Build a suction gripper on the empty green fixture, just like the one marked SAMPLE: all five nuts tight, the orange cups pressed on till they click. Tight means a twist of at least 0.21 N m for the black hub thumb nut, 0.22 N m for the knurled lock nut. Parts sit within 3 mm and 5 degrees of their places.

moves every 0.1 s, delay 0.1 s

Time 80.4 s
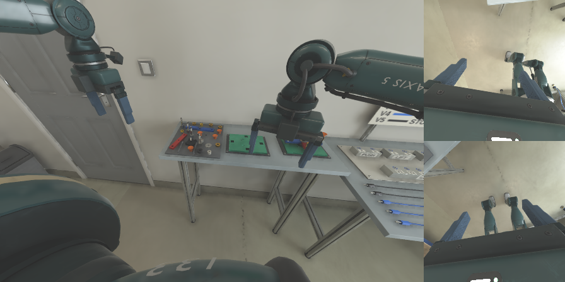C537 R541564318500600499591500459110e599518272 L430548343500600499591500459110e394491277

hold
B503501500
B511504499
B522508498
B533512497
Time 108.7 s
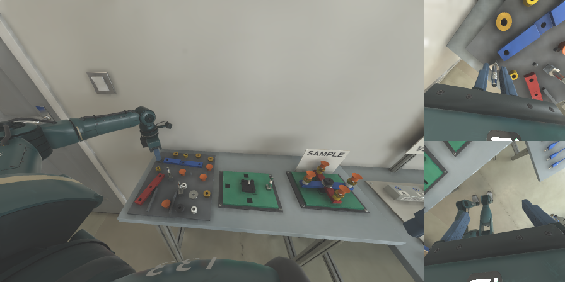C537 R596564270500600499591500459110e633530209 L436616372501600500550500413023e394547311

L500500500500500500477
hold
hold
hold
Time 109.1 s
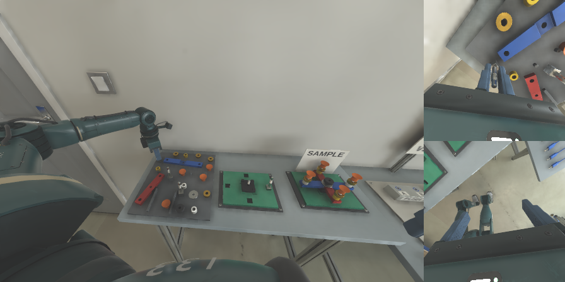C537 R596564270500600499591500459110e633530209 L436616372501600500550500413009e394547311

hold
hold
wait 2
L504491499500499500500
L511482498
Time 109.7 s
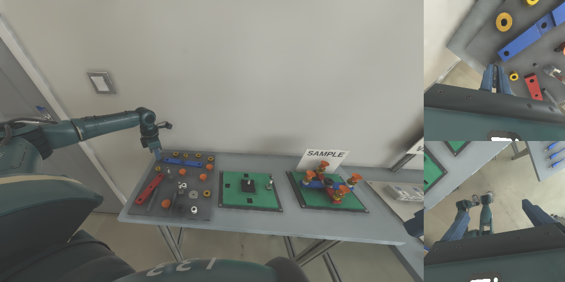C537 R596564270500600499591500459110e633530209 L436616372501600500550500413009e394547311

L526480494500498500500e506494507
L541483490500498499500
L549487489501497499500
L551491488501496498500
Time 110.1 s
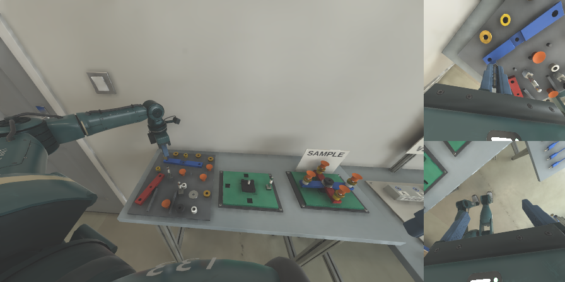C537 R596564270500600499591500459110e633530209 L453607369502600501553500415009e399546315

L551495488501496498500
L552497488501496498500
L553499488501496498500e528502519
L552500488501495498500e529500518
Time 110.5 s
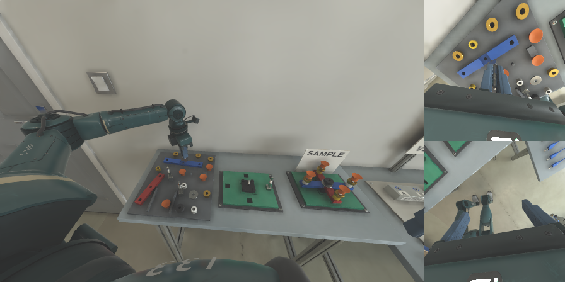C537 R596564270500600499591500459110e633530209 L472606364503600503558500418009e406547321

L552499488501495498500
L553499488501496498500
L552500489501496498500
L551500489501495497500
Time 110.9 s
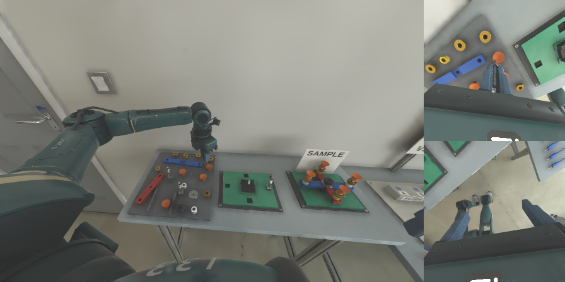C537 R596564270500600499591500459110e633530209 L498606359506600505564500423009e425549331

L551500488501496497500
L551500488501496498500e543501509
L552501488501496498500
L550502489501497498500
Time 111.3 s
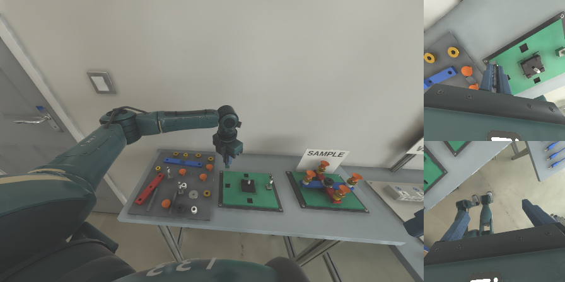C537 R596564270500600499591500459110e633530209 L521606354508599507569499428009e443550335

L543505490501498499500
L533506492501499499500
L519508495
L507509499
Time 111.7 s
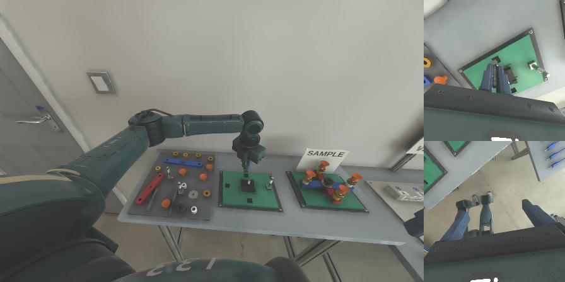C537 R596564270500600499591500459110e633530209 L536608351509599508570499429009e457552335

L501506500
hold
hold
L499505500
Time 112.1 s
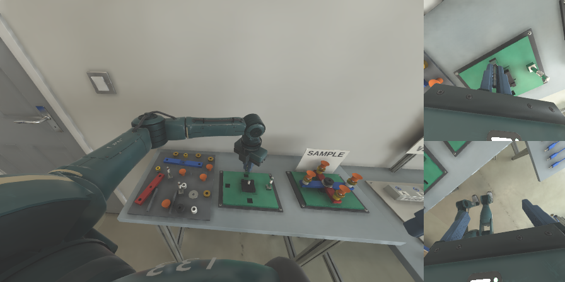C537 R596564270500600499591500459110e633530209 L536610351509599508570499429009e457553335

L499510500
L499510500500501500500
L500507500
L498504499
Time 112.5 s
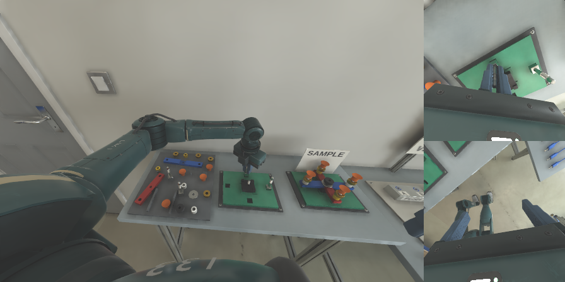C537 R596564270500600499591500459110e633530209 L536613351510599508570499428009e457555334

L498502498500500501500
L499502499498500503500
L500504500496500505500
L501506501495500506500
